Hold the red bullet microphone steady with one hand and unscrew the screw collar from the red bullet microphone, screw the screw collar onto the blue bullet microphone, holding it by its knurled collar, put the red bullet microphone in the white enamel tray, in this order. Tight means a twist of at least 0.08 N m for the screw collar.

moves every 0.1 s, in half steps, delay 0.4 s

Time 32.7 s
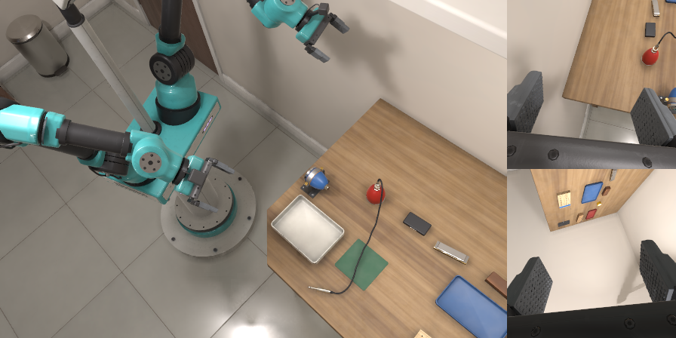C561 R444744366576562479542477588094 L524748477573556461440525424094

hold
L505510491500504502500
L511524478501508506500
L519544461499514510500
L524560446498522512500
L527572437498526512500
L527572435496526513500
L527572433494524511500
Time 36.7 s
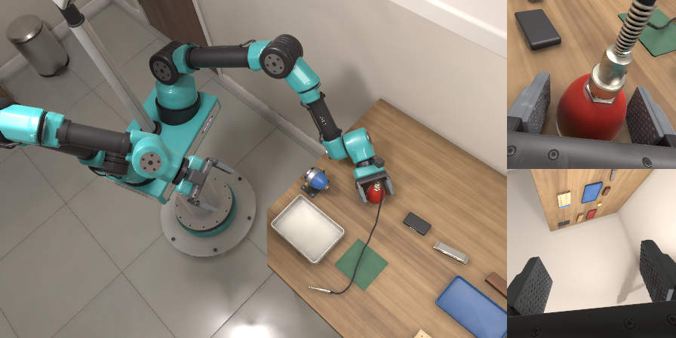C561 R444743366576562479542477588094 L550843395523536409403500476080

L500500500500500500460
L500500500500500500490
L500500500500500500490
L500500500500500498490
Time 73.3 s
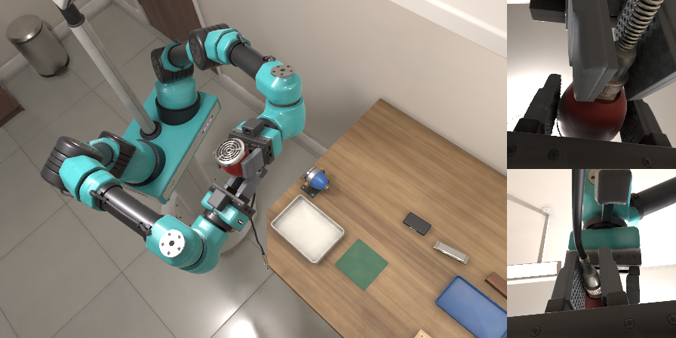C561 R469699354567479571432520570018 L461684349445466423584480449060

R499498492512558496500
R499498494510552497500
R497498494510548497500
R497498494510544497500
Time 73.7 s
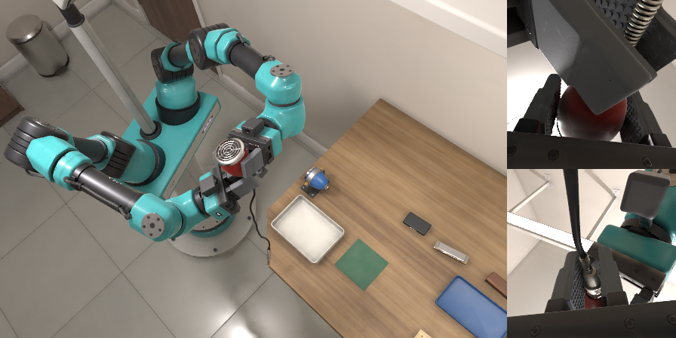C561 R470699352592469522481513597018 L460684349445467423584480449060

R497498494508538497500
R497498496506528497500
R497498496502518498500
hold
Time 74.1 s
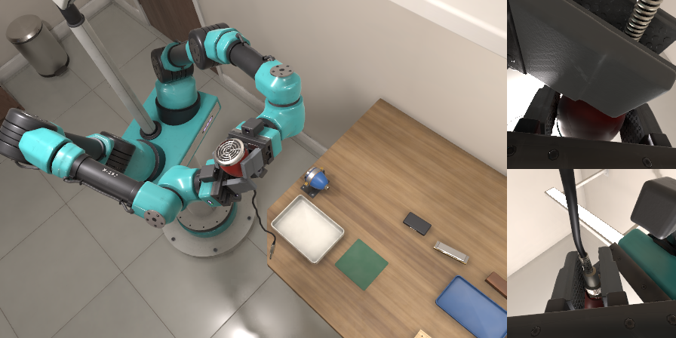C561 R470699351594467488515506599018 L460684349446467423584480450060

hold
hold
R498498502502500500510
R498498502502500500506
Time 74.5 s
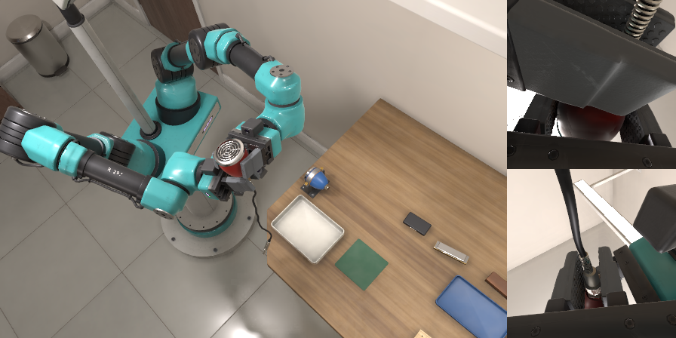C561 R470699350588466467536502593018 L460684349446467423584479450060

hold
hold
R502500500498496500500
R502502502494478501500
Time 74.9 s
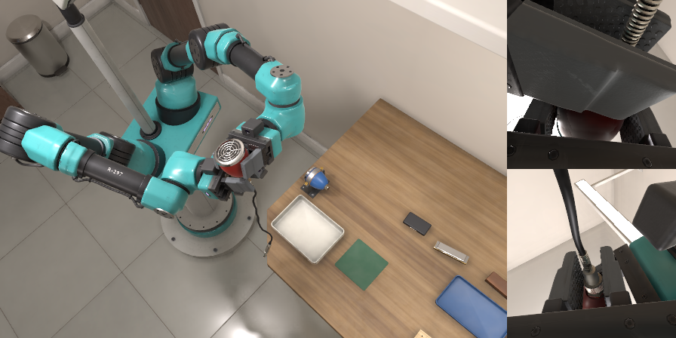C561 R470699350588466466536501593026 L460684349446467423584479450060

R503502506492464503500
R503502506493458505500
R501500506491454505500
R501500504491452505500
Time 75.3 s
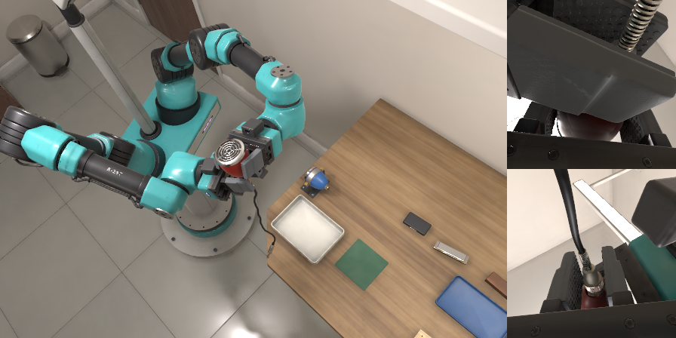C561 R470699351589466470533502594024 L461684349446467423584479450060

R501502506491452505500
R499502508489440506500
R497502510485424508500
R497504508483416511500
